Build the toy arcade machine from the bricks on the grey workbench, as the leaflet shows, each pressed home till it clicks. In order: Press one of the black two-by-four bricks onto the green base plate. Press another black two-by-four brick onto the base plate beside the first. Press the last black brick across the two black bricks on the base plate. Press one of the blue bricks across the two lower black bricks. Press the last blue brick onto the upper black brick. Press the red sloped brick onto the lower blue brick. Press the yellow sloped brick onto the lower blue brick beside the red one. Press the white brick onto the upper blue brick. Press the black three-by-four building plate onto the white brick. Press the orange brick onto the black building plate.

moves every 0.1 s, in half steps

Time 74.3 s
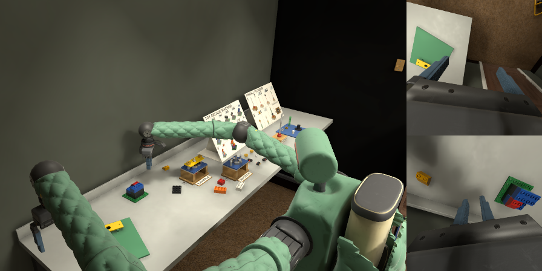C526 R434730633500600500496500400026e562681646 L401677439500600500436500423110e491643350

R538510566500460500500
R537510563500462500500e517514516
R536512560500462500500e518510515
R538512561500460500500
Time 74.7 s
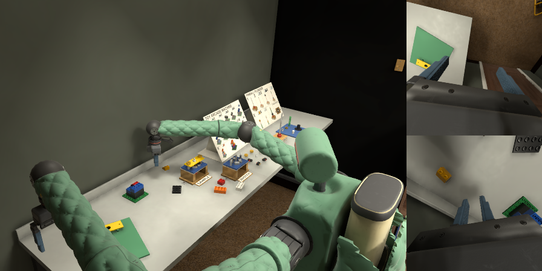C526 R442734648500600500528500404026e570683652 L401677439500600500436500423110e491643350

R538516561500460500500
R537520563500462500500
R535522558500464500500
R530522549500470500500
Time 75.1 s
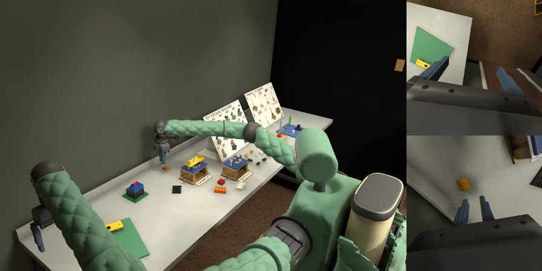C526 R449738659500600500551500414026e577687657 L401677439500600500436500423110e491643350

R524520535500478500500e501512503
R517522525502484501500
R509516513502490501500
R506508505
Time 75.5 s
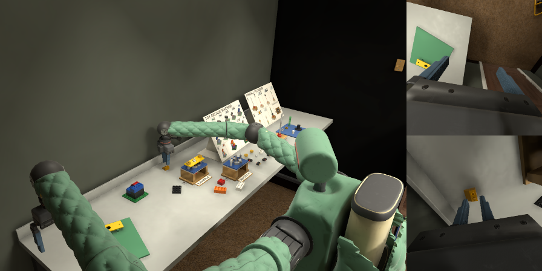C526 R453743667500600500564500423026e580688659 L401677439500600500436500423110e491643350

R504502502
hold
hold
hold
R503506499500498500500
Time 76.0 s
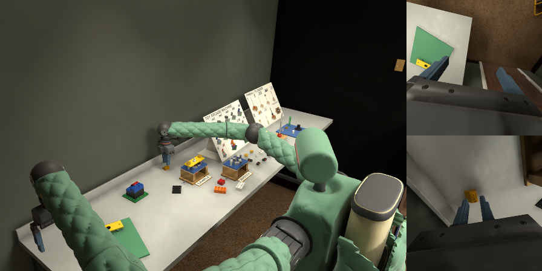C526 R453744667500600500564500423026e580689659 L401677439500600500436500423110e491643350

R503514499
R503518499
R502516501
R504510502
